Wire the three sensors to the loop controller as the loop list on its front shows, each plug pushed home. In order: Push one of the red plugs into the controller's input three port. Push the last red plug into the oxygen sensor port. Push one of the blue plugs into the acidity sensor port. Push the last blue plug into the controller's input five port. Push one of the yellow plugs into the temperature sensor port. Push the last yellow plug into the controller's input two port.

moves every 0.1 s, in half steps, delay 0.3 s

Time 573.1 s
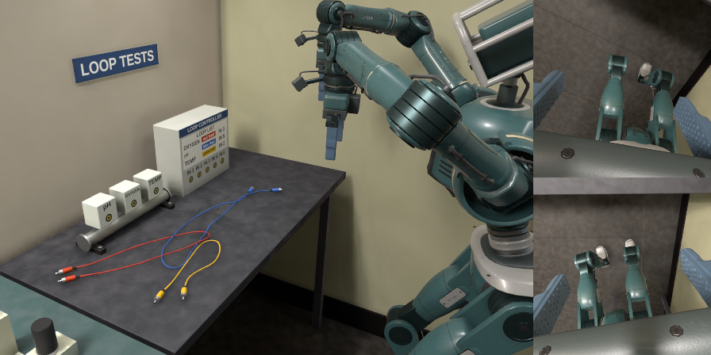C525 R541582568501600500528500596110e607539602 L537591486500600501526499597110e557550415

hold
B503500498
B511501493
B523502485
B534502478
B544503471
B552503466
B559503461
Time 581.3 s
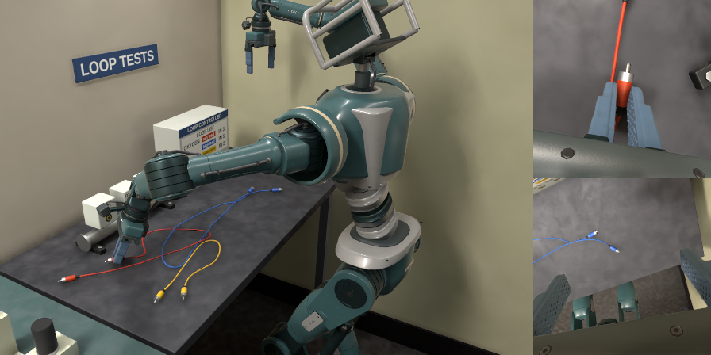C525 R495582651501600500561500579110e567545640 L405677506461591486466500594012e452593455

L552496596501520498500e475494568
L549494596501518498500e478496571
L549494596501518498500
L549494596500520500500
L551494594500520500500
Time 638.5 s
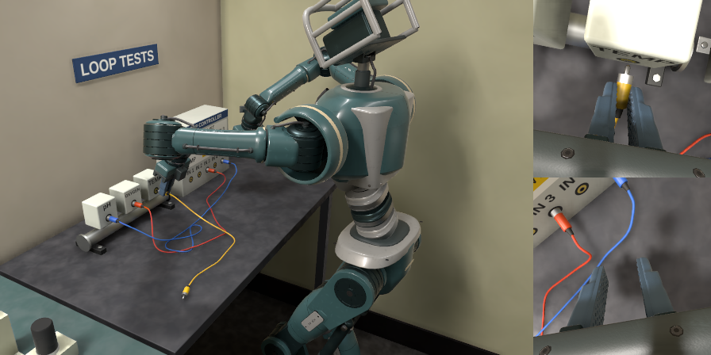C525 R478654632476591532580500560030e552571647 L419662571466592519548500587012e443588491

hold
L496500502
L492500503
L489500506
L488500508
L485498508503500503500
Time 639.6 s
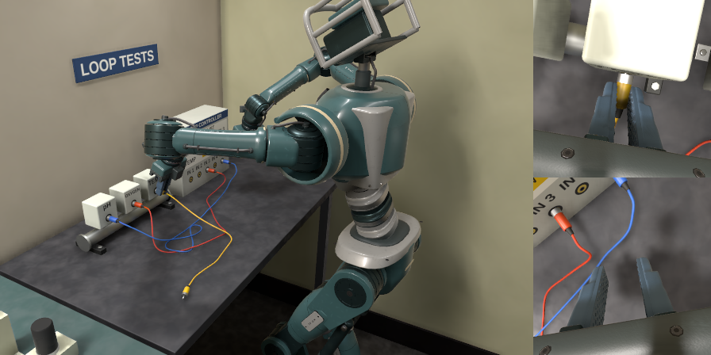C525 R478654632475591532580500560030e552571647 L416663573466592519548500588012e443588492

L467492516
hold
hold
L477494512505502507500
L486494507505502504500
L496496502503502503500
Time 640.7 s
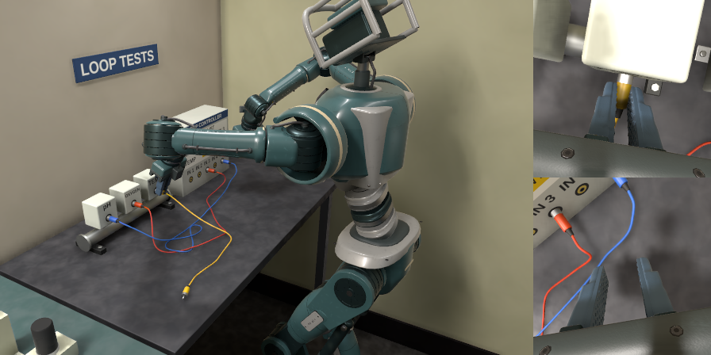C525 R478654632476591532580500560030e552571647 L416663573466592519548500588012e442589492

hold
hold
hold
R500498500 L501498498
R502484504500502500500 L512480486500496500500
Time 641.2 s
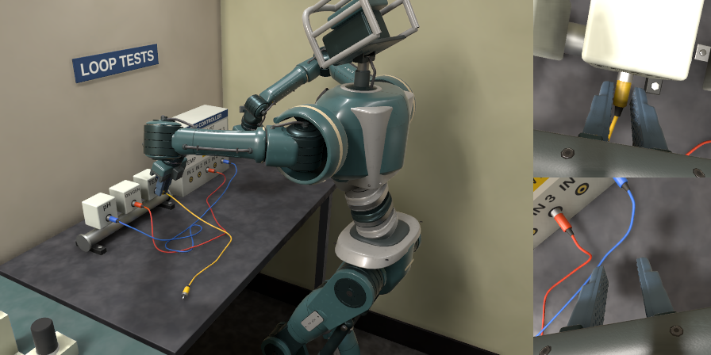C525 R478654632475591532580500560030e552571647 L417662572466592519548500588028e443588491

R505464507500506500500 L521464473500488500500
R506446511500510500500 L524470454500476500500e503478469
R508430515500512500500 L524488439500466500500e505484464
R510412519500514500500 L524500433500462500500
R513398522500516500500e529450494 L522506435500462500500
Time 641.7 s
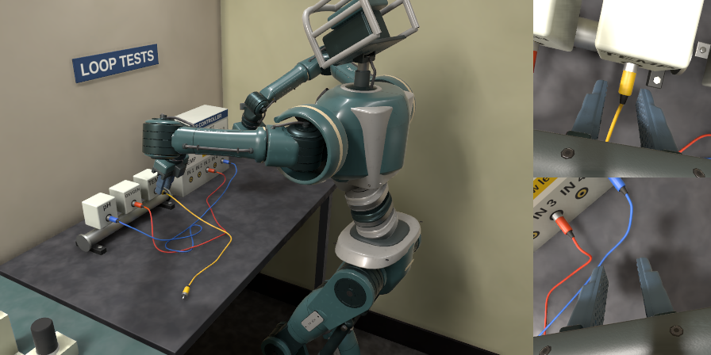C525 R479649633477591533582500558030e554568647 L420657568465592517543500590030e443585487

R514394523500518500500e528448490 L519510435500462500500
R514390523500518500500 L519512435500460500500
R514392523501518498500 L521510436499460502500
R514392523501518498500 L521510436499462502500
R513392522500520500500 L521510436500462500500
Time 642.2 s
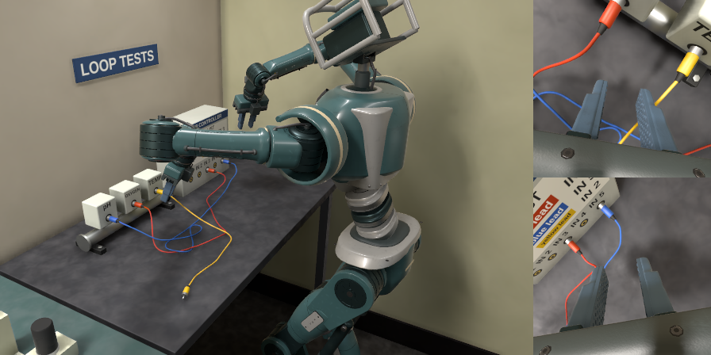C525 R482623639481591536589501545030e562556646 L426658551461592504509499600030e444585477

R513392522500518500500 L521510436500462500500
R511402520500516500500e507464477 L521510436498462499500
R510414519501514498500 L521512436498460499500
R507440514501510498500 L521512436500460500500
R503464508500506500500 L521510436499462502500
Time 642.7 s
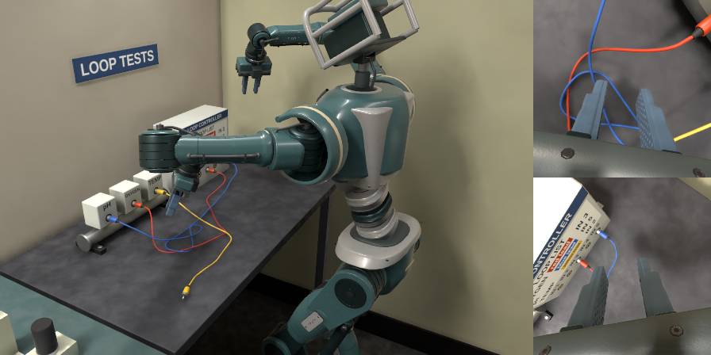C525 R486593645488592538596500529030e566547641 L432661533461591489473499596030e446587468

R505474507502506501500 L523510437499462502500
R503476505 L523510437500462500500
R500484503500502500500 L523510437500462500500
R500494500 L524510436498462499500
L524510436498460499500
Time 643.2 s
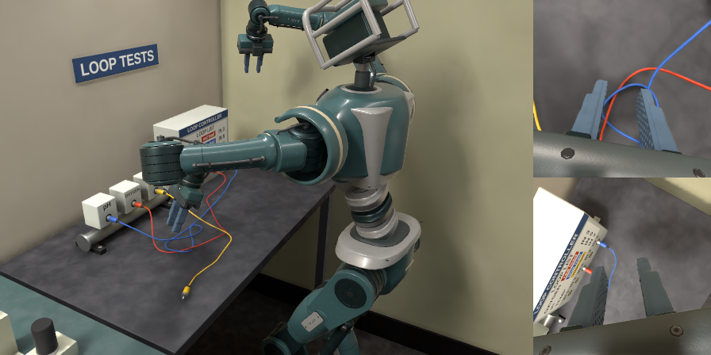C525 R488580648491591540598500522030e566543638 L438664516467591476440500580030e450590457

L523510437499460502500
L524510439499462502500
L524510439498462499500
L524510439498462499500
L523508440500464500500
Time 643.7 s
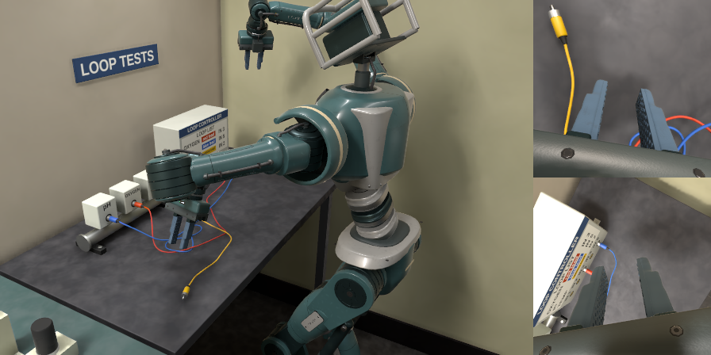C525 R488579648491592539598500521030e566543638 L444666498478591465415500552030e457593446

L518506455500472500500
L512504471499482502500
L509504481499488502500
L506504484498490499500
L505502485498490499500
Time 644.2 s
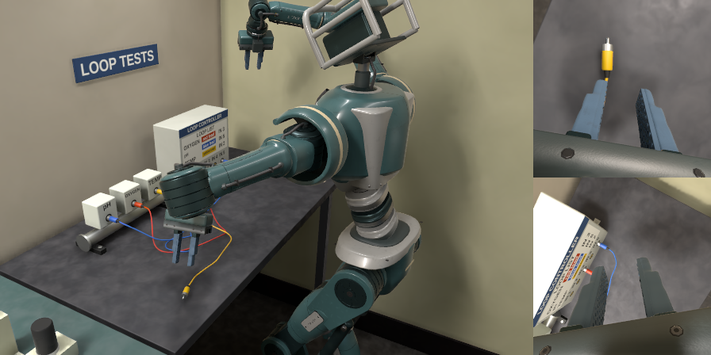C525 R488579648491592539598500521030e566543638 L450669484490591460403500524030e465594436

L505502485500490500500
L505502485500490500500
L506502487500492500500
L504502493
L500500497500498500500
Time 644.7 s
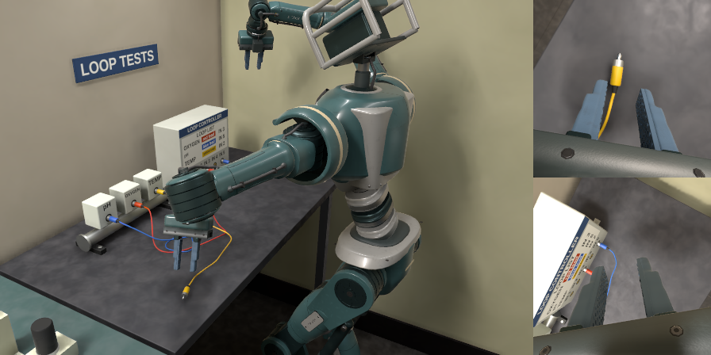C525 R488579648491592539598500521030e566543638 L452669480494591458401500514030e468594433

L500500500
L500500500
L501504498500500500491
L499520492
L499538486500498500500
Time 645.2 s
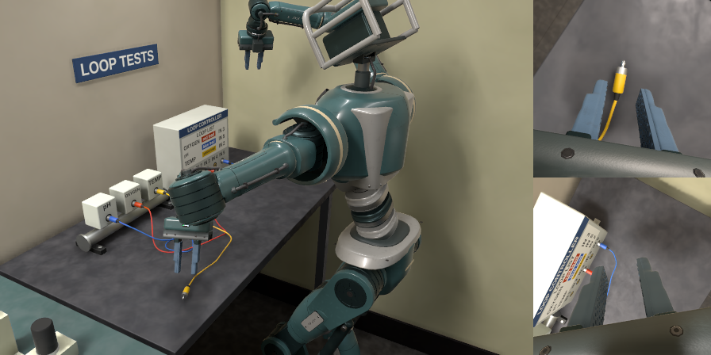C525 R488579648491592539598500521030e566543638 L452670478495591458401500511030e469594433

L498544487
L498542493500498500500
L500534497
L501524498
L500512500
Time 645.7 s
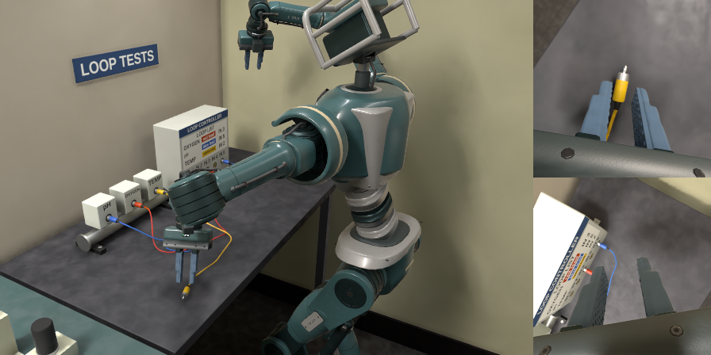C525 R488579648491592539598500521030e566543638 L452677476496591458400500510021e468595434

L502504501
hold
L500500500500500500479
L500500500
hold
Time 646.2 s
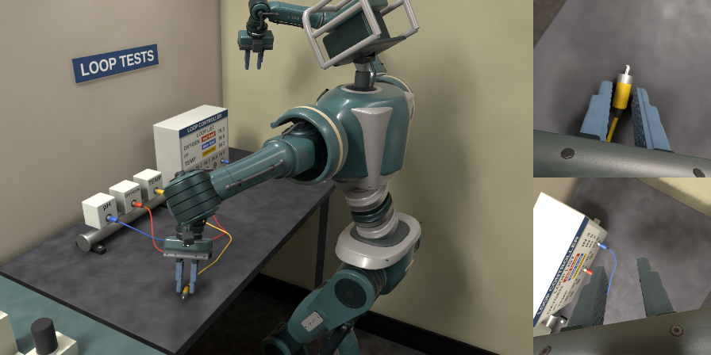C525 R488579648491592539598500521030e566543638 L452682475496590458400500509021e467595435

hold
hold
hold
L500488521500508500500
L502478544500518500500
L503480566500528500500
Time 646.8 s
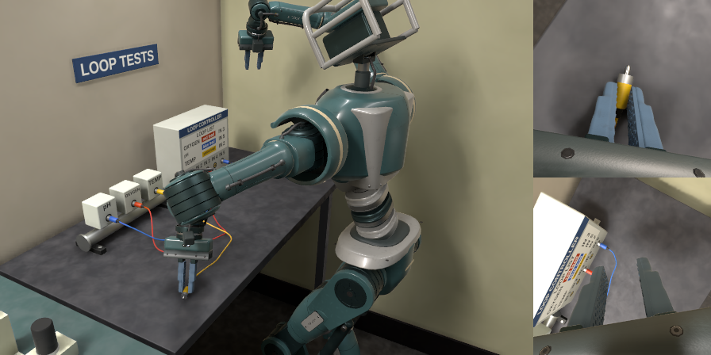C525 R488579648491592539598500521030e566543638 L452682475496590458400500509012e467595435

L503488582500534500500
L503492588500536500500
L502494589503536500500e449500577
L502494589501536498500
R500500500 L502492589501536498500
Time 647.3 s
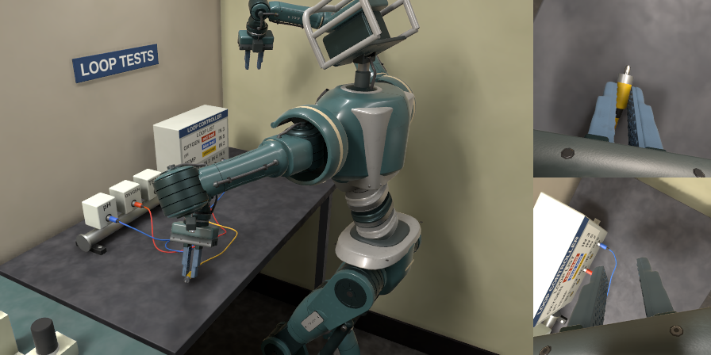C525 R488579648491592539598500521030e566543638 L452678491487590459405500531012e456597448

L504494590501536498500
L504494590502536501500
L504494590502536501500
L504494590501536498500
L504494590501536498500e489496580
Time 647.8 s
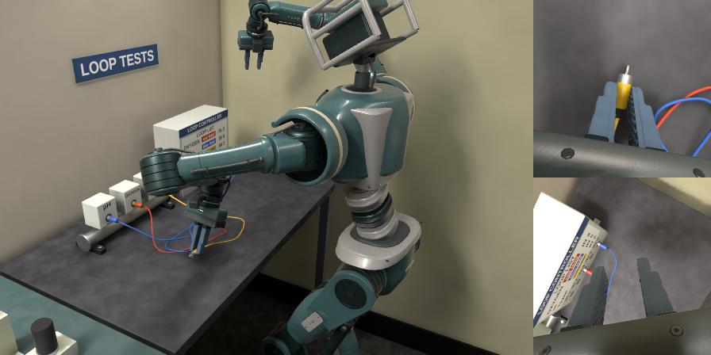C525 R488579648491591539598500521030e566543638 L453676516475591467421500562012e445597471

L504494590500536500500e493492584
L505494592502536501500
L505494592503536500500
L505492592501538498500
L505492592500538500500
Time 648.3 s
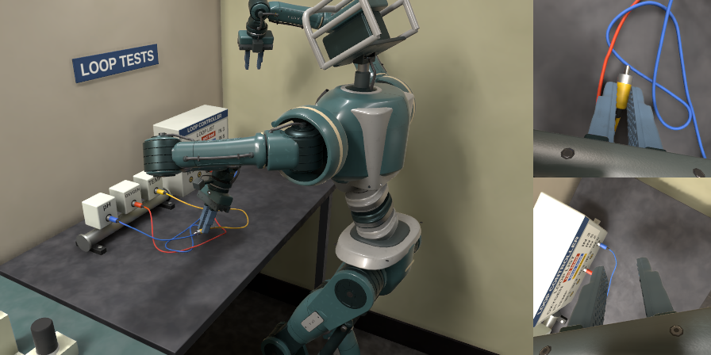C525 R488579648491592539598500521030e566543638 L454675540465591477446501584012e443596493

L505494592500536500500
L505494592501536498500
L505494592501536498500
L506494590502536501500
L506494590502536501500
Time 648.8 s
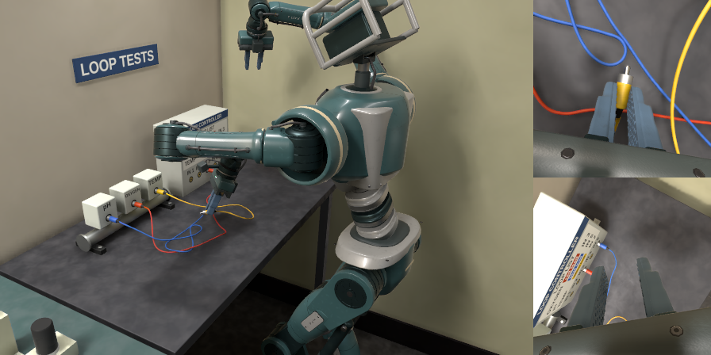C525 R488579648491592539598500521030e566543638 L456673566460591490478501598012e445595511

L507492593501536498500
L508492592501536498500
L508494592500538500500
L505494592500538500500
L504496590501536498500
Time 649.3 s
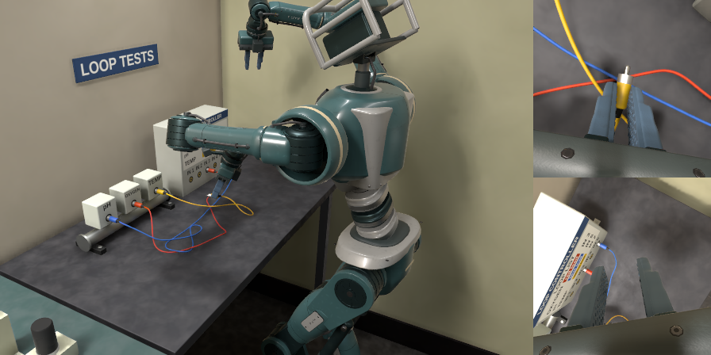C525 R488579648491592539598500521030e566543638 L457671591460592505512500599012e451595526

L495498585501532498500
L484500579502526501500
L473504559502516501500
L466508536
L474506515500502500500
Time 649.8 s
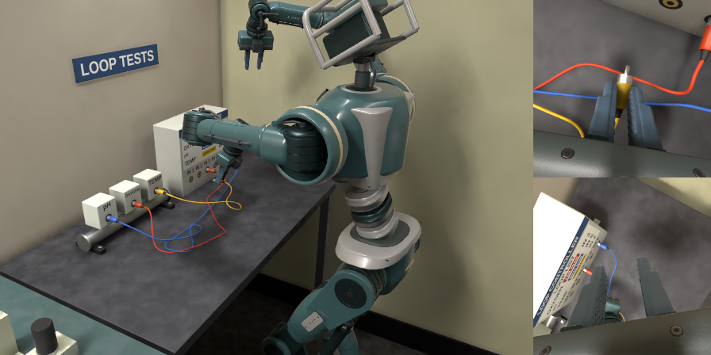C525 R488579648491592539598500521030e566543638 L457670615464592517543500590012e459597538

hold
hold
hold
L486498498
L473496498502500501500
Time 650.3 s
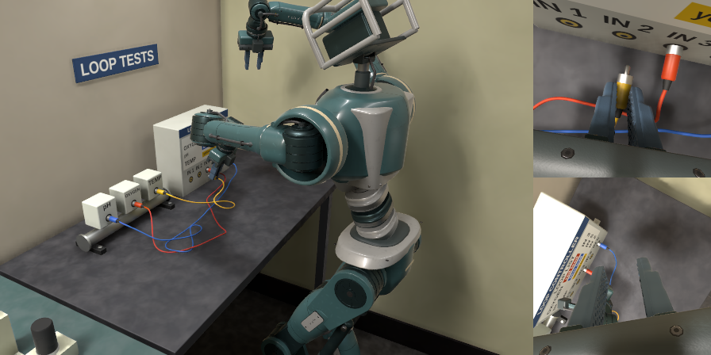C525 R488579648491592539598500521030e566543638 L452671622465592519548500588012e461599541

L473496500
L479498503
L488500505
L493500505
hold
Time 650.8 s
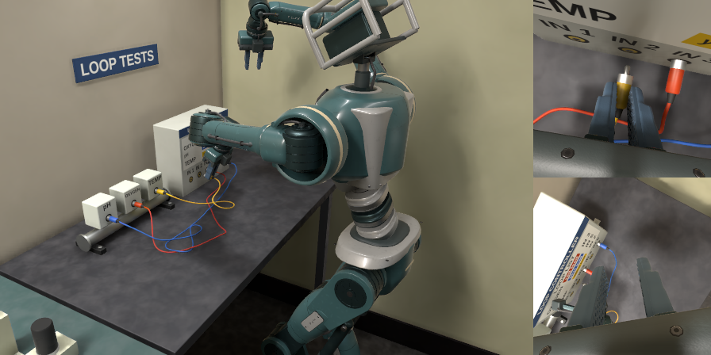C525 R488579648491592539598500521030e566543638 L447670621464591520548500588012e460598540

hold
hold
L499500502
L496498502
L495498503
L492500503
